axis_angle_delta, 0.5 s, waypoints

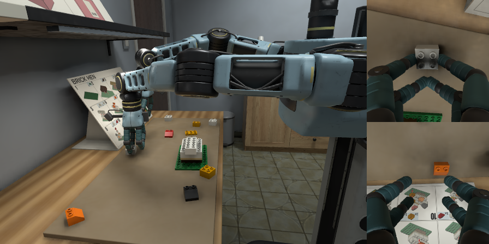R 624 -126 899, 18 0 -98, 1 100 0, 46, tips 18 -31 131, 19 31 131, -19 31 131, -19 -31 131. L 587 36 836, 0 0 -100, 20 -98 0, 24, tips 19 19 129, 19 -21 131, -19 -5 125, -19 4 124. Base. Camera 285 691 1157, 19 -93 -32, -98 -19 -4

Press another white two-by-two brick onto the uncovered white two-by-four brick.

right position: 0.0 0.0 0.0; gripper: 4.6; thumb: 0.0 0.0 0.0; index: 0.0 0.0 0.0; middle: 0.0 0.0 0.0; ring: 0.0 0.0 0.0
left position: -7.3 -1.5 4.7; rotation: 0.03 0.02 1.00 32.1; gripper: 0.9; thumb: 0.0 -4.0 -2.7; index: 0.0 5.5 -5.3; middle: 0.0 3.8 -3.9; ring: 0.0 -3.7 -3.9
base: 0.0 0.0 0.0
